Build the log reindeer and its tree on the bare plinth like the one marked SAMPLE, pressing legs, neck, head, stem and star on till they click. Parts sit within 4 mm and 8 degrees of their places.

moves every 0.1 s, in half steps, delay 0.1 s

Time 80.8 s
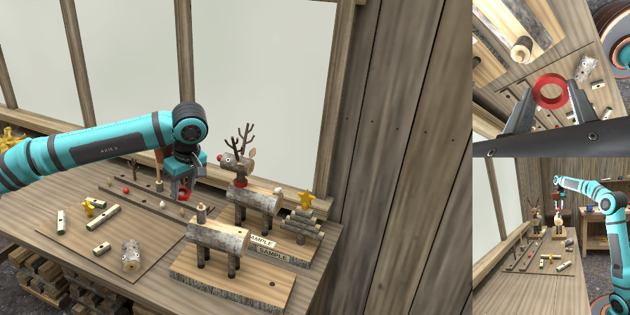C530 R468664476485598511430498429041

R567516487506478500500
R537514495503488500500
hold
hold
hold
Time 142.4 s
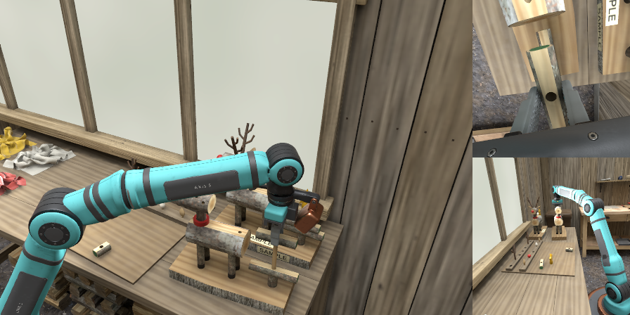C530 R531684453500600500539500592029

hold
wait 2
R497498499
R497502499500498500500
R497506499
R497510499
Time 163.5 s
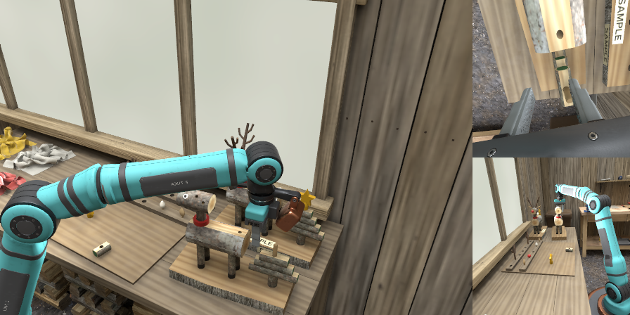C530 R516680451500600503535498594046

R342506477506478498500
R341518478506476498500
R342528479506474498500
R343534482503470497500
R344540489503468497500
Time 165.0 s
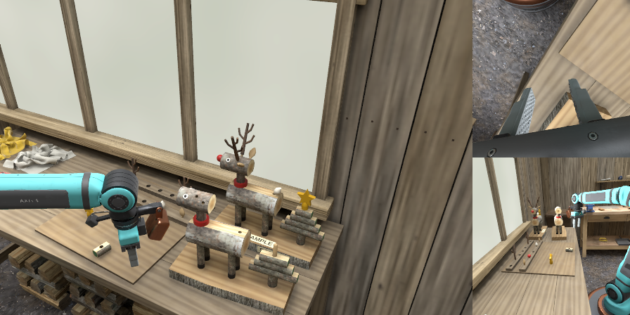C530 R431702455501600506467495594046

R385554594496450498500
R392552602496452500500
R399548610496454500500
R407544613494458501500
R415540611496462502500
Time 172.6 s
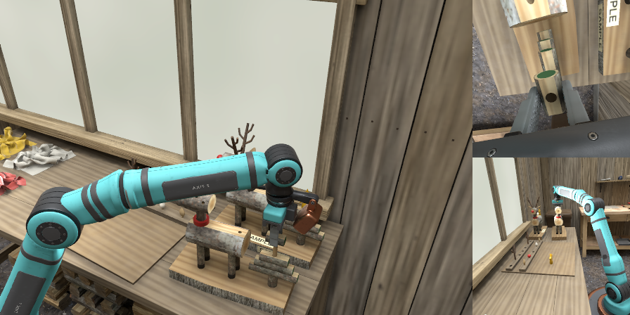C530 R530684453500600500539500592029

hold
hold
hold
R496496500
R494496500
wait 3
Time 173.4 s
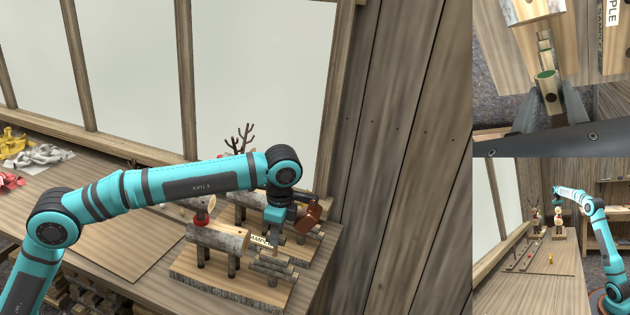C530 R530684453500600500539500592029

hold
R497498499
R497502499
R497506499501500502500
R497510499
R497512499
R497512499
R496510500
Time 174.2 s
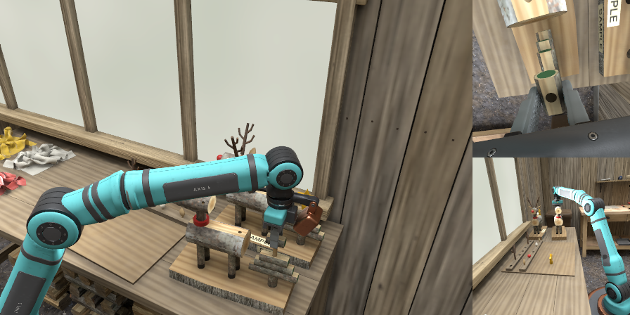C530 R530686453499600501539500592029

R496510500
R496508500
hold
hold
hold
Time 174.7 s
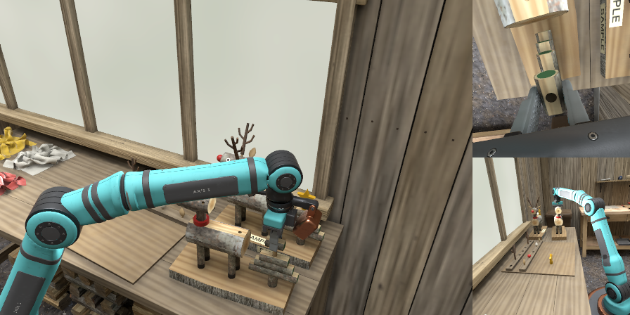C530 R530688453499600501539500592029

hold
R497510499
R497522499
R497534499
R497536499
R497532499
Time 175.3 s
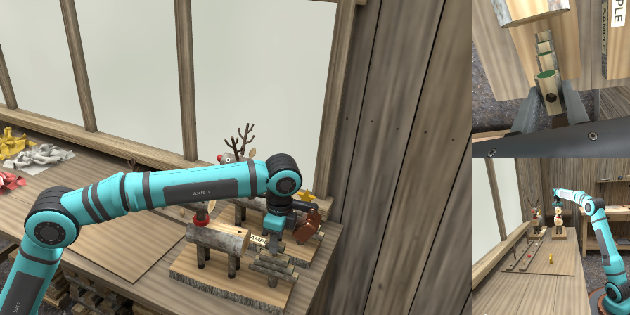C530 R530691453499600501539500592029

R498526501
hold
hold
R497500499
hold
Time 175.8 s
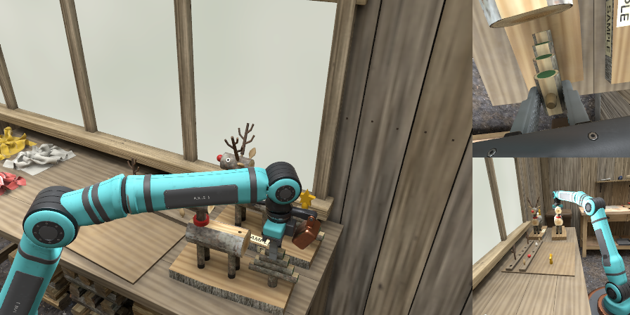C530 R530697453499600501539500592029

hold
hold
R497498499500500500517
hold
hold
hold
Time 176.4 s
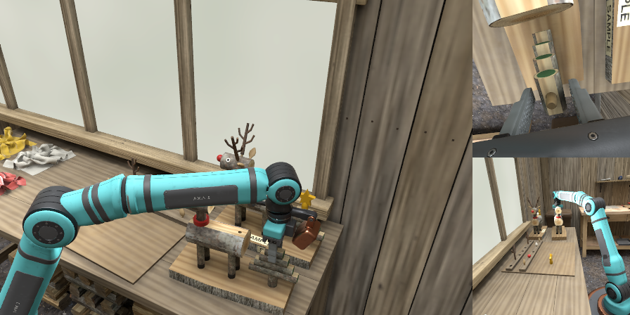C530 R530697453499600501539500592046

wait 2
R496480500
R493460499
R479434496
R457416490
R424412484500502500500
R391420478500504500490
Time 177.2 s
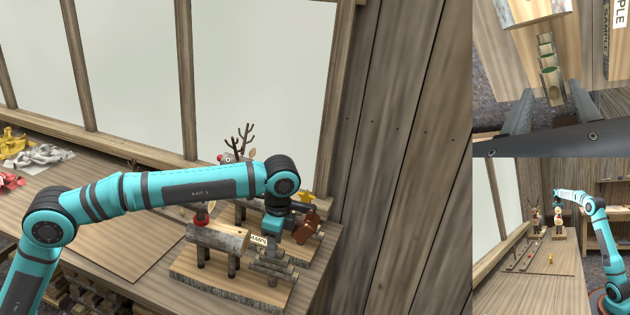C530 R528690452499600501539500592046

R367434478
R353448482500504500500
R347460488500504500500
R344470494500504500500
R342478500500504500500
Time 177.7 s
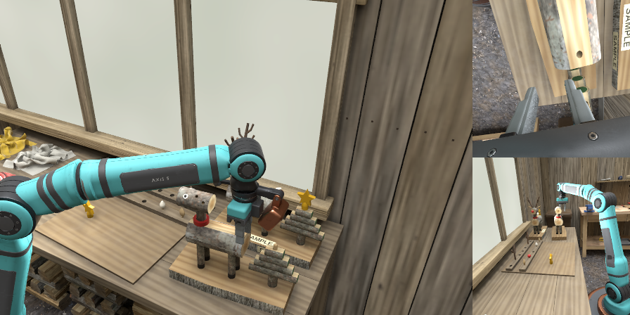C530 R505677449500600501541499591036

R343486507500506500500
R343494517
R344502526500506500500
R346510536
R348516545500504500500
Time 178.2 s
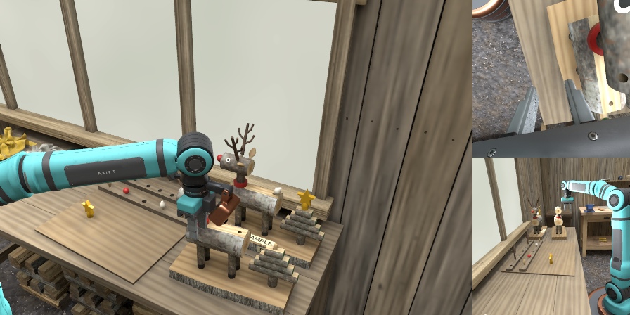C530 R476675451500600501544499590036

R352522553500504500500
R356526561500504500500
R362528568500504500500
R365532574500504500500
R370534579501504502500
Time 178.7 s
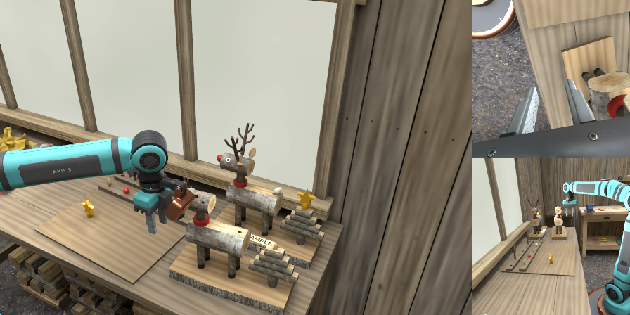C530 R448680461500600500546500589036

R372538583503504501500
R377538588503504501500
R380540593
R385540597500504500500
R389542601
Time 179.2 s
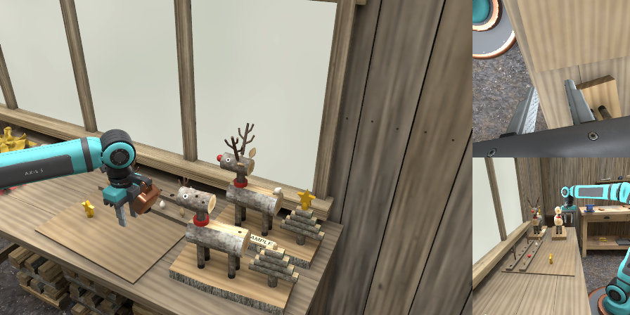C530 R424687477500600500548500587036

R391542604
R393542607501502502500
R397542610
R398544611501502502500
R399542613
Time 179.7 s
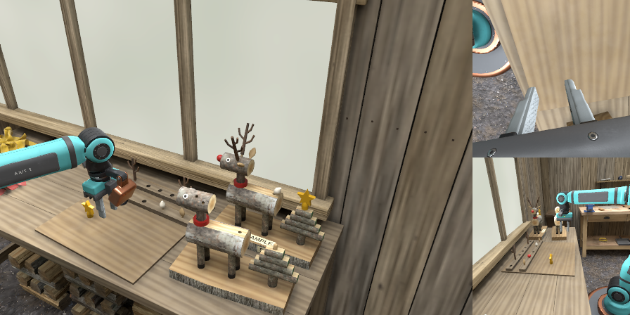C530 R404696497501600499550500587036

R400542615503502501500
R404540618503502501500
R408540619
R411540617501502502500
R416536610
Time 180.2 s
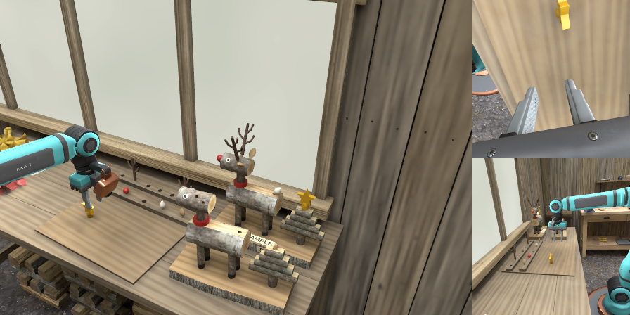C530 R384705521501600500551500586036

R430530593501502502500
R445522572
R467514546
hold
hold
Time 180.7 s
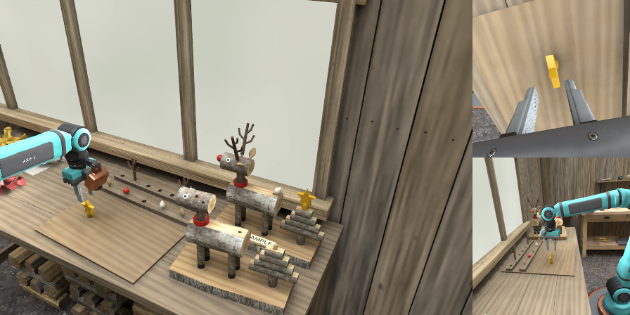C530 R373710535501600499552500585036

hold
R498498501
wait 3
R501498497
hold
hold
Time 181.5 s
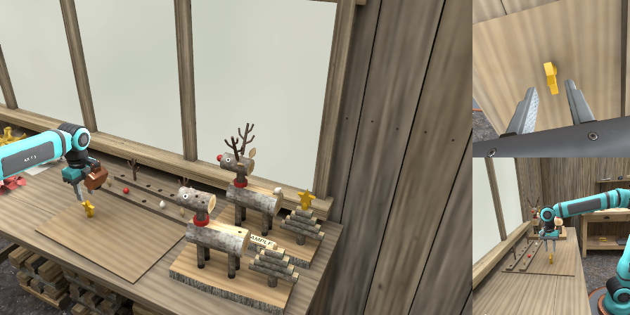C530 R372710537500600500552500585036

R501512497
R501526497
R501542497
R501554497
R499558498
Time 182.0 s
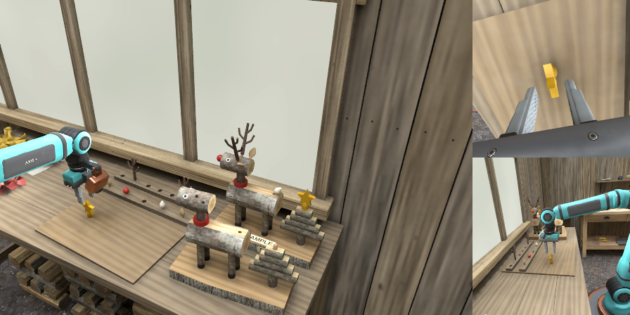C530 R372715537500600500552500585036

R499558498
R499548498
R499538498
R499524498
hold
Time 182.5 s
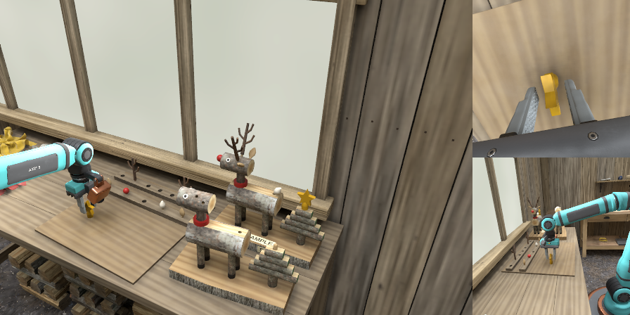C530 R372725536500600500552500585036

hold
hold
R499498498500500500464
hold
hold
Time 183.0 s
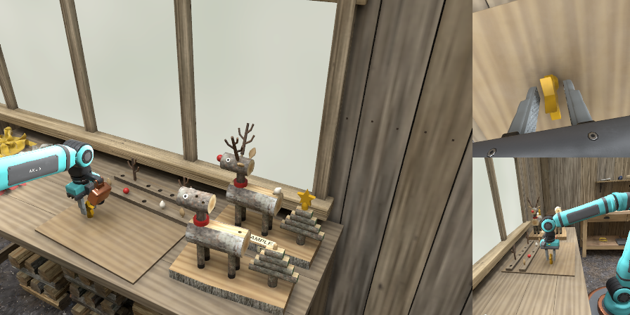C530 R372726536500600500552500585022

hold
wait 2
R499480498
R503462493
R516444476
R533436454
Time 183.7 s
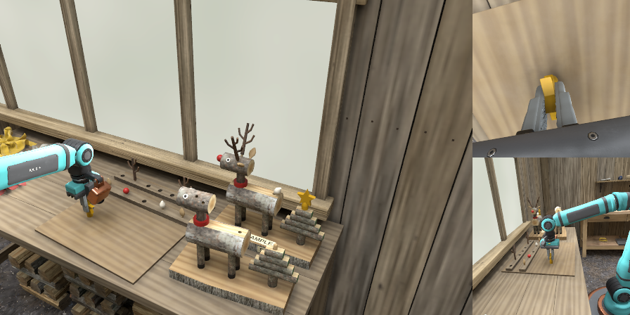C530 R372724536500600500552500585012

R552428428500498500500
R567424410
R576420398501496497500
R581420393
R584420392498496497500
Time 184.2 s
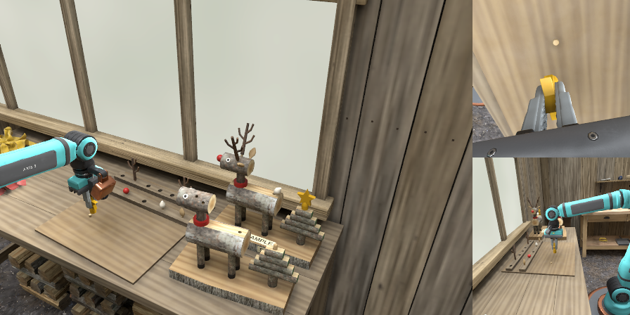C530 R382711524500600500551500586012

R588424393
R593424393
R593428393498498497500
R596430394498496497500
R599432395
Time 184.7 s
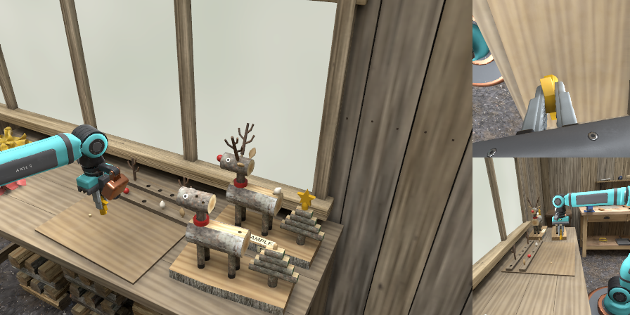C530 R399696504501600500549499587012

R602436396
R608438397499496498500
R610442401
R613444402499496498500
R617450405497496499500
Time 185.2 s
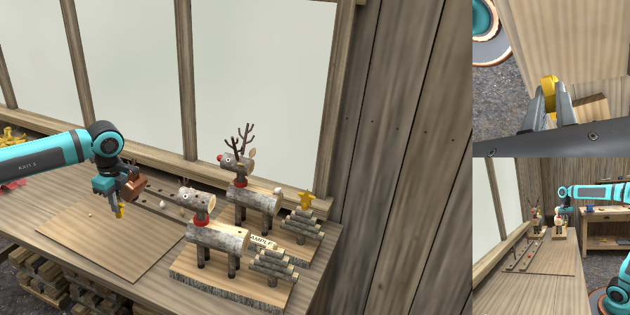C530 R418685485501600500547499588012

R621454408497496499500
R628458412497496499500
R630462417499496498500
R635466422499496498500
R638472428499496498500
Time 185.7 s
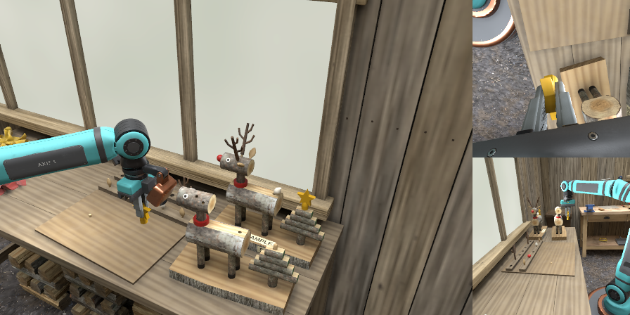C530 R441676469501600500545499589012

R641476434
R644482440498496501500
R648488448500496500500
R649492455500496500500
R651498464500496500500
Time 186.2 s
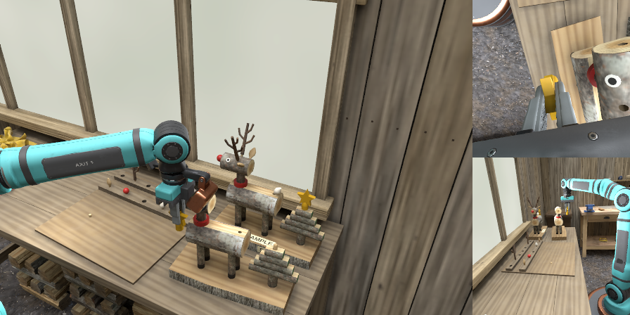C530 R468671456501600500543500590012

R649502470
R651508479500496500500
R652512486500496500500
R651516493
R649520501500496500500
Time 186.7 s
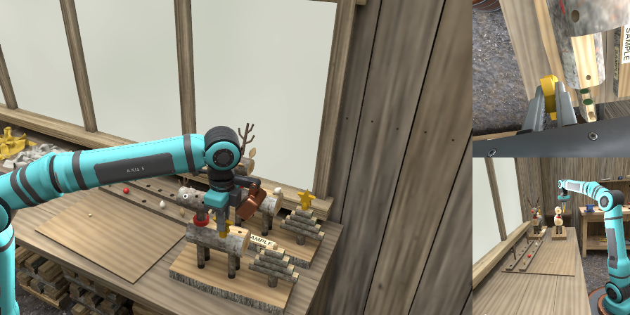C530 R498672451501600500541500591012

R643522507
R634522512
R605522512500498500500
R574520510
R540514507
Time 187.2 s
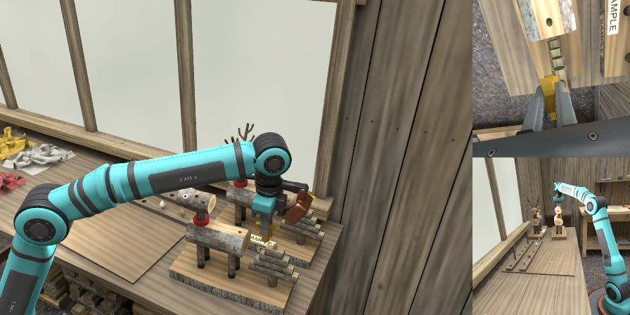C530 R525677452500600500539500592012

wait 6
R496496500
hold
hold
R496498500
R496502500
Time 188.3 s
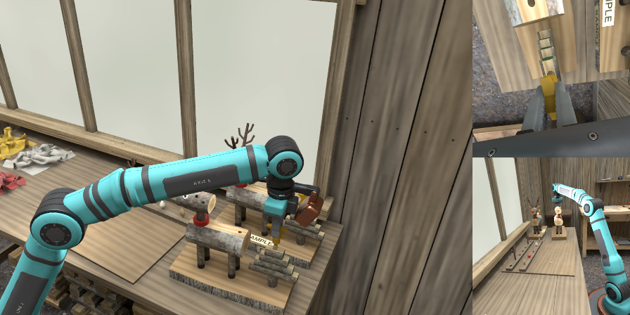C530 R530679453500600500538500592012

R496506500
R496510500
R496512500
R496512500
R497510499
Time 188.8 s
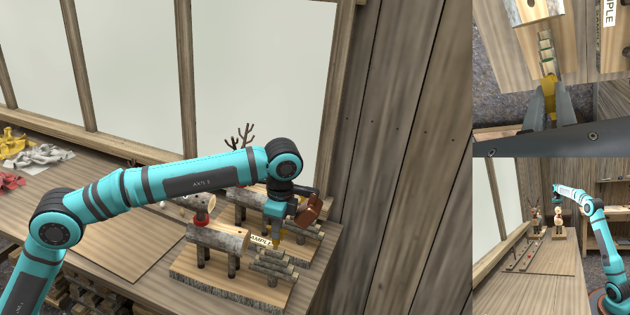C530 R530681453500600500538500592012

R497510499
R497510499
R497512499
R497512499
R497510499
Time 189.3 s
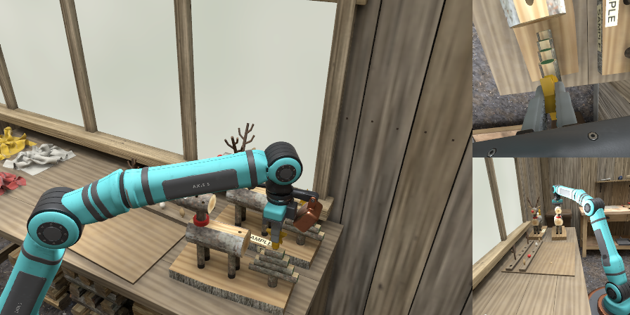C530 R530683453500600500538500592012

R497510499
R497514499
R497518499
R497522499
R497524499
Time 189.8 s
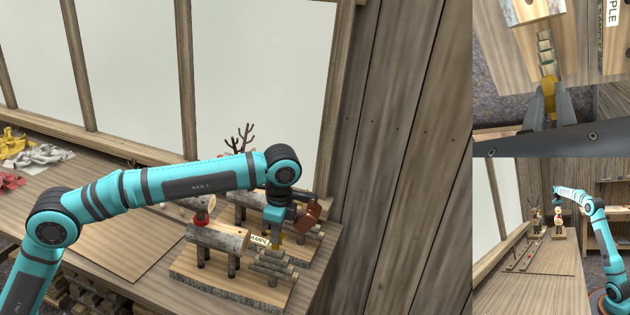C530 R530684453501600500538500592012

R497498499500500500500
hold
hold
hold
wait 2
R497498499500500500516
